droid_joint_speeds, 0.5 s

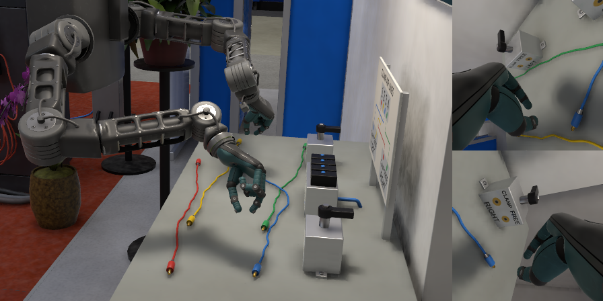R joints 27 58 -32 105 10 -73 19, 592 -477 978, 10 -65 -75, 99 5 9, 6, tips 15 31 124, 16 62 125, 6 43 74, -10 40 66. L joints 86 8 -98 82 65 -115 94, 501 49 980, -38 35 -86, -82 -56 13, 6, tips 16 -31 123, 16 -61 124, 6 -44 74, -10 -40 65. Torso joints 380. Base. Camera 816 -1644 1518, -21 92 -33, 97 24 3

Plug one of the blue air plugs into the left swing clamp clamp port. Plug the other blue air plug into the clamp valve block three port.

[0.09, -0.19, -0.23, -0.46, -0.44, 0.30, -0.13, 0.90, 0.000, -0.009, 0.004, -0.002, 0.015, 0.004, 0.000, 0.000, 0.003, 0.000, 0.000, 0.000, 0.04, -0.61, -0.68, -0.76, 0.53, 0.01, 0.16, 0.90, -0.002, 0.008, 0.004, -0.002, -0.013, 0.004, 0.000, 0.000, 0.000, 0.000, 0.000, 0.000, -0.001, 0.000, 0.000, 0.000]
